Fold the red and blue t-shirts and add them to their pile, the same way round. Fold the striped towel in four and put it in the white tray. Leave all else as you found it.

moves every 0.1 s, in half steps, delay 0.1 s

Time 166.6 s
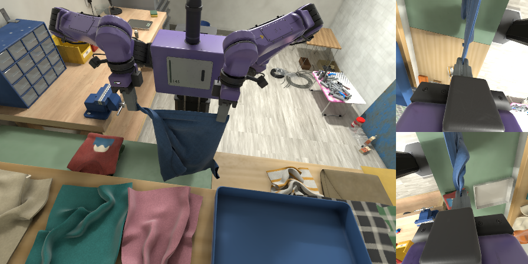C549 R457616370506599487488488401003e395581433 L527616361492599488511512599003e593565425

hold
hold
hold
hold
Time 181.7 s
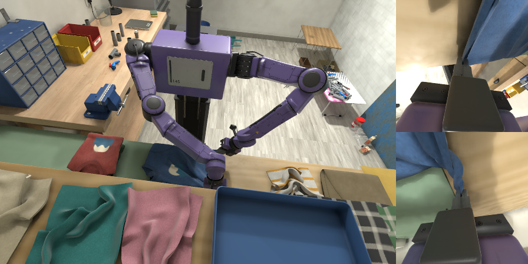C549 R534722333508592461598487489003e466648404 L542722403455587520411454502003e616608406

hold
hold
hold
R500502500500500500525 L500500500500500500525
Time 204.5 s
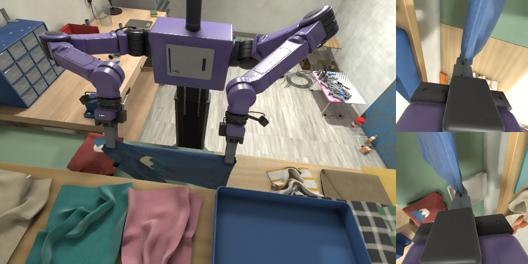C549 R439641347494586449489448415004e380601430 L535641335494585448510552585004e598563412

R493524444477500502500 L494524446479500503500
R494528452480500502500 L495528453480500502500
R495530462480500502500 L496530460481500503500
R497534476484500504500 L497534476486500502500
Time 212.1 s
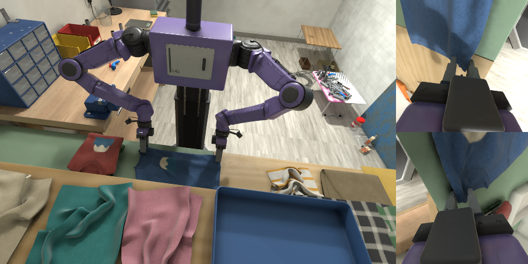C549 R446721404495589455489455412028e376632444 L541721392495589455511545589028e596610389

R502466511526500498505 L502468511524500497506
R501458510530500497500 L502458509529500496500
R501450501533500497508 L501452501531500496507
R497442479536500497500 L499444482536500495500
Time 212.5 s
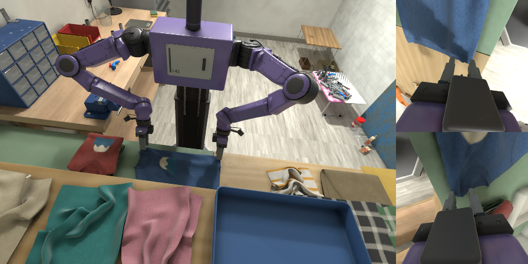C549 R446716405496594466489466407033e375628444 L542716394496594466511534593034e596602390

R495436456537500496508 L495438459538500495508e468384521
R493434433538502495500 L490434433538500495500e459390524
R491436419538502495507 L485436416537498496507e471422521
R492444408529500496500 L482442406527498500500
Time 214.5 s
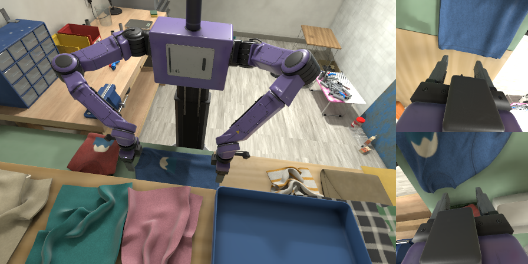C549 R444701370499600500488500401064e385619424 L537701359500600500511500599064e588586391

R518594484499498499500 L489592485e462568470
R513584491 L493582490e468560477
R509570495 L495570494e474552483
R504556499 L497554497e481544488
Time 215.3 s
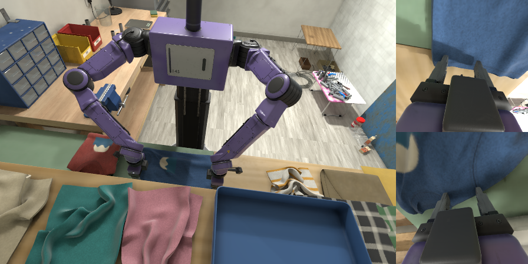C549 R447724367500600500489500401064e393630418 L535724356500600500511500599064e579602384

hold
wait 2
R500502500 L500502500
R500504500 L500504500
R500508500 L500506500
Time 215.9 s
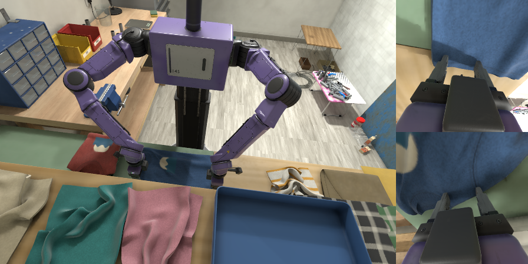C549 R447724367500600500489500401064e393630418 L535724356500600500511500599064e578603384

R500508500 L500506500
R501508501 L501508501
R501508501500500500497 L501508501
R501508501 L501508501500500500497
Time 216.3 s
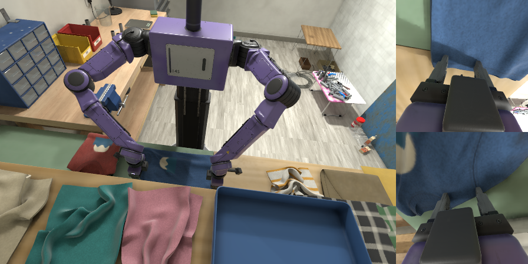C549 R447726367500600500489500401064e393631418 L535725356500600500511500599064e578604384

R500508500500500500496 L500506500500500500490
R500508503 L500506503500500500496
R498508504500500500495 L500506503500500500490
R500508506 L501506504501500501490
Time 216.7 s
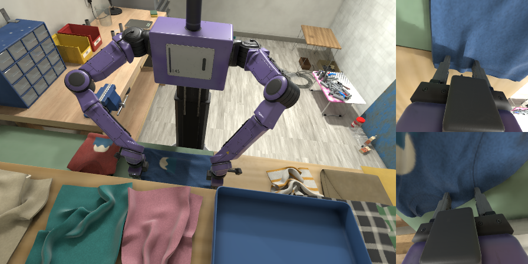C549 R447726367500600500489500401057e394631418 L535726356500600500511500599054e578604383

R498506504500500500496 L501506504
R500506506 L501506504500500500505
R500506506500500500496 L500506506
L501506507500500500495
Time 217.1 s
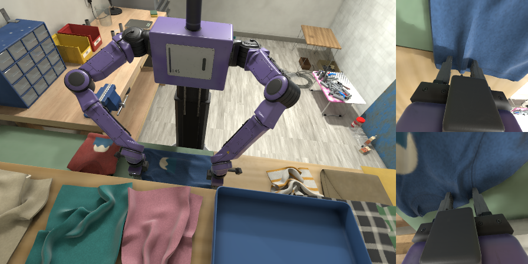C549 R447726368500600500489500401048e393631418 L535726357500600500511500599049e578604384

R500508506500500500496 L501506507501500499490
R500506506 L503506506
R500506506500500500495 L503506506500500500497
R500506506 L501506507
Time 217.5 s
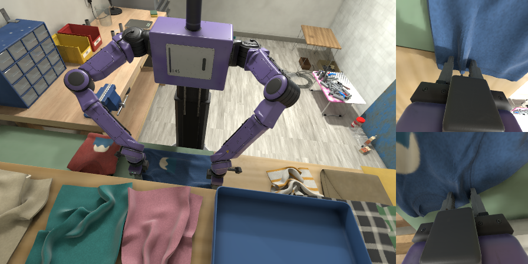C549 R447726369500600500489500401040e393631418 L535726358500600500512500599039e578604383

R500508506500502500497 L501506507500500500495
R498506507 L501506507
R500506506500500500495 L501508507501500499496
R498506507 L501506507
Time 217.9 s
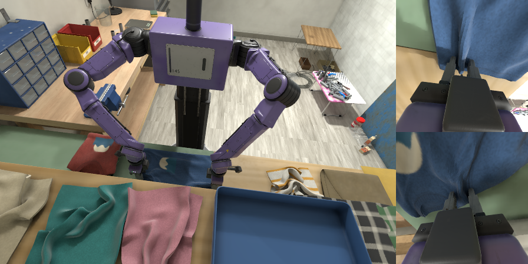C549 R448726370501600500488500401032e392631419 L535726358500600499512501599031e578603384

R500508506501500501496 L503506506501500501495
R498506507 L501506507
R500506506501500501496 L503506506500500500496
R498506507 L501508507
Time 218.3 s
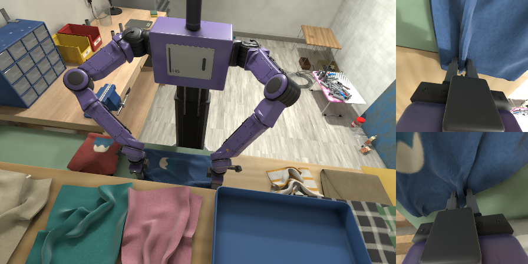C549 R448726371500600500488500401023e392631419 L535726359500600499512501599022e578603384

R500508506500500500495 L501506507501500499495
R498508507 L501506507
R500508506500500500497 L501506507503500500496
R498508507 L501506507
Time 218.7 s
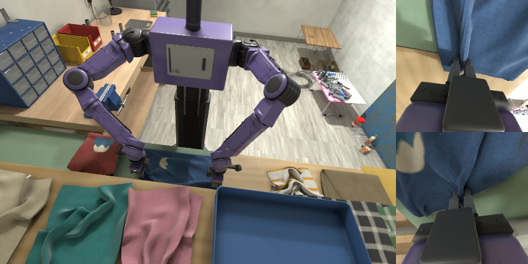C549 R448726371500600500488500401014e392631419 L535726360500600500512500599014e578602384

R498508507500500500497 L501506507500500500496
R500506508 L501506507
R498508507501500501497 L501508507500500500497
R498508507 L501506507
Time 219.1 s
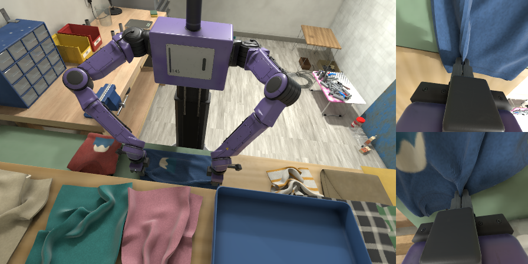C549 R448726372501600499488499401007e391630420 L535726361500600499512501599006e577602384

R500506506 L502506509
hold
hold
R500508503
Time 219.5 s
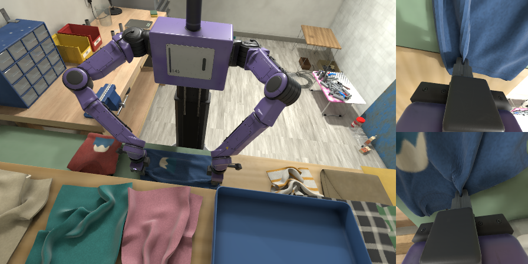C549 R448726373500600500488500401004e391630420 L536726362500600499512501599004e577602384

L503508503
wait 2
R498498504503500500500 L501498504504500499500
R500486506506500500500 L503486506507500499500
R500468508508500500500 L502470509510500499500
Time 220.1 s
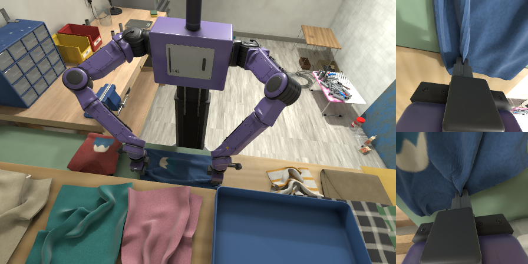C549 R448726374500600501488501401004e391630420 L536725362500600501512499599004e578601384

R501452510510500499500 L502454511511500498500
R501444516513500499500 L501444516511500498500
R501440518514500498500e488476505 L502440520514500498500
R502436526514500498500 L504438526514500498500
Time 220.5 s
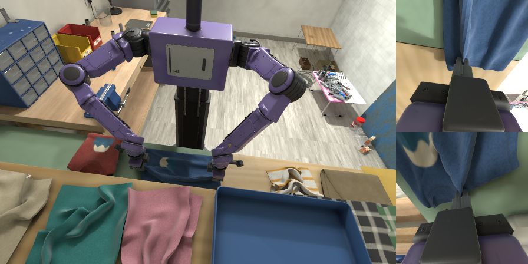C549 R448717376501600507488507401004e389625420 L536717365501600508512492599004e581596386

R503434533514500498500 L506434533514500498500
R505432544516500499500 L505432544516500496500e532462520
R506430551517500498500 L506430551517500498500e534462523
R506432557517500498500 L509432557517500498500
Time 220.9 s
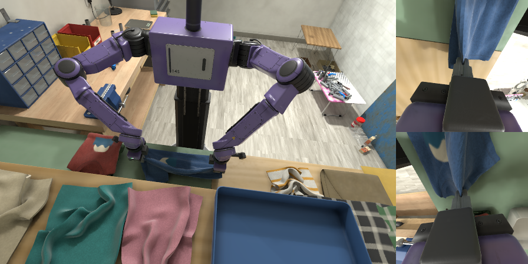C549 R449705382502599516489516402004e386620422 L537705371502599516511484598004e587589389

R506436560517500498500 L509436560517500498500
R506442563516500499500 L510442564516500496500
R505444565516500499500e482478522 L510446567514500498500
R507450567516500499500e482482522 L511452568514500498500
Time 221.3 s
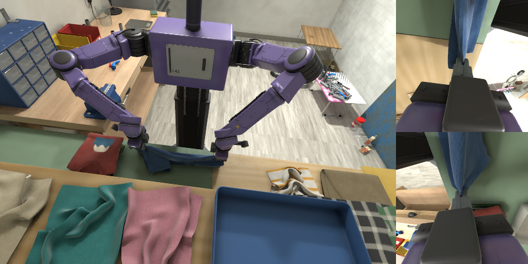C549 R449694393503597524489524404004e383615426 L538694382503597524511475596004e591582393

R507456567513500499500e485486522 L510458567513500499500
R507466561510500499500 L509468560510500499500
R507474553 L506474551507500499500
R505482541 L505484541
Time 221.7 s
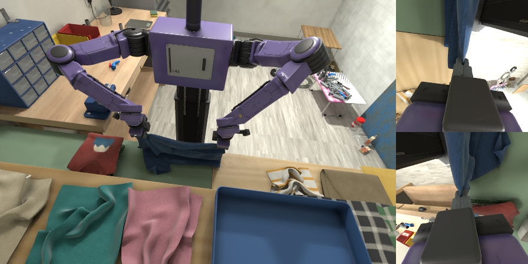C549 R451688402503596529489529405004e381613429 L540688391503596529511470595004e594578397

R503488530503500500500 L503488530e509494510
R502494517503500500500 L503494519
R502498509
L501500501
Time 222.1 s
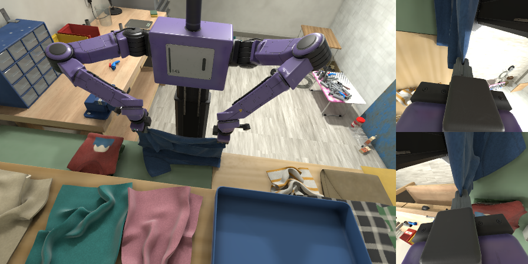C549 R451686407503595530489531405004e379612431 L540686396504595531511469594004e596576399

L500500500501500499500
hold
hold
hold
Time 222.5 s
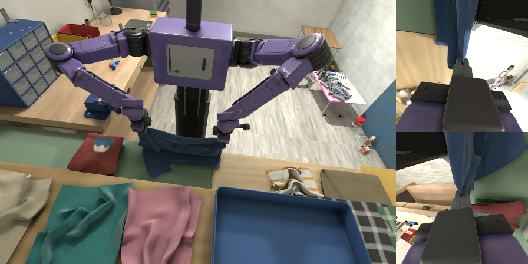C549 R451686407503595531489531406004e379612431 L540686396504595531511469594004e596576399

hold
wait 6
R499500501
R496500501 L503500500
R493500501 L504500499
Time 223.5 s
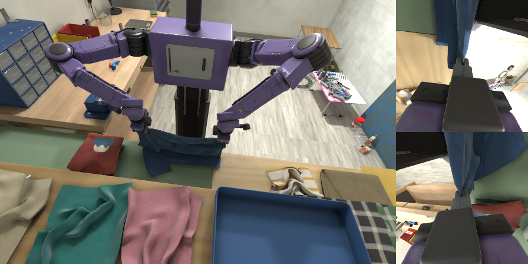C549 R451686407503595531489531406004e379612431 L540687396504595531511469594004e596576399

hold
R493500501 L504500499
L504500499
R493500501 L506500500
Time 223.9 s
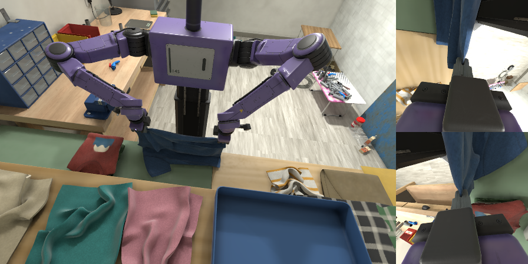C549 R450686407503595531489531406004e379612432 L541687396504595531511469594004e596576399

R493498501
R493498501 L504500502
R493500501 L504500499
R493500501 L504500499500500503500
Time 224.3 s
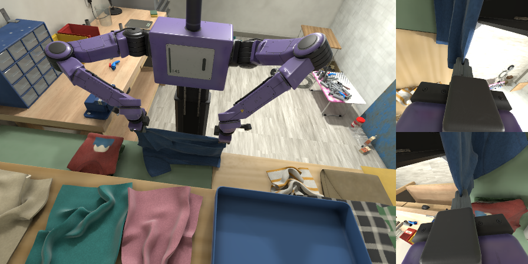C549 R449686408504595531489531406004e378611433 L542687396504595531511469594004e597576400

L504500499
R494500500 L506498500
R493500501 L506498500
R493500501 L506500500
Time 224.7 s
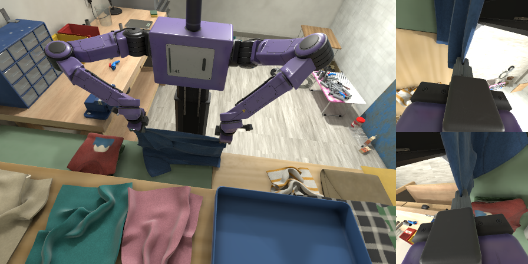C549 R448686408504595531489531406004e377611434 L543686396503595531511469594004e598577400

R493500501 L504500499
R503500500 L500500500
hold
L499500501
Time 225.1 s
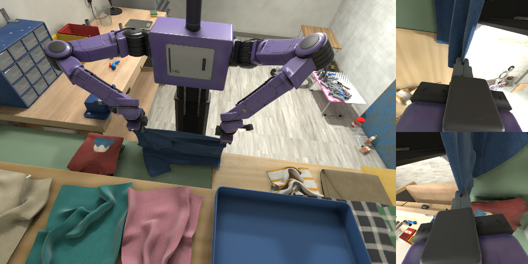C549 R448686408504595531489531406004e377611434 L543686396503595531511469594004e599577401

hold
hold
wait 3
R499500499 L501502499
R499506493504500499500 L499508493503500497500
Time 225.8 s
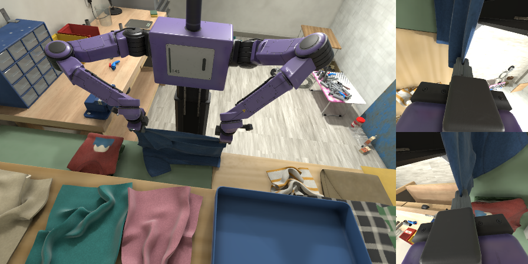C549 R448686408504595531489531406004e378611434 L542687396503595531511469594004e598577400

R496516484509500498500 L498516486509500498500
R497528473514500498500 L496526474513502496500
R496536466517500498500 L494534467517502498500
R496540460518500499500 L493540463519500497500
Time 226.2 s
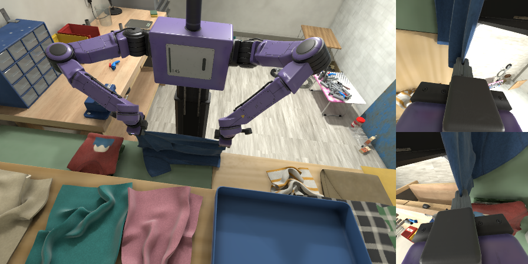C549 R448689405505593536489536407004e379612431 L542689393504593536511464593004e596579398

R496542460519500497500 L495542464519500497500
R496544463519500497500 L495544464519500497500
R496546466519500497500 L496544466519500497500
R496548466517500498500e536532462 L496548466519500497500
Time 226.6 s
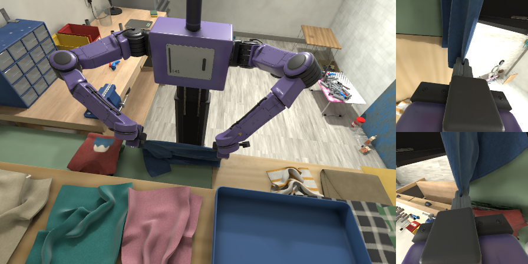C549 R447698397506588548490548413004e386616422 L541698386506588548510452587004e589590389

R496550466517500498500e537534463 L496548466517500498500
R496550466517500498500e538540468 L497550467517500498500
R496548469517500498500e543536467 L497548467517500498500
R496546469516500499500 L497546467516500499500
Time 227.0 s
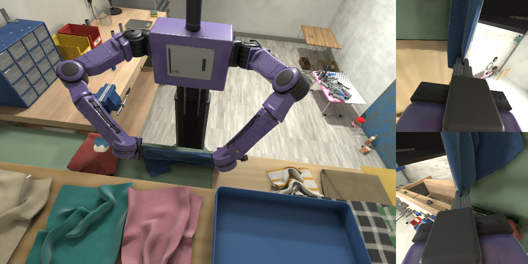C549 R446705392507582556491557418004e391621417 L540705381507583556510444582004e584598386

R496544469514500498500 L496546469514500498500
R496544469511500498500 L496544469511500498500
R496542469510500499500 L497542470510500499500
R496538469508500500500 L497538470510500499500
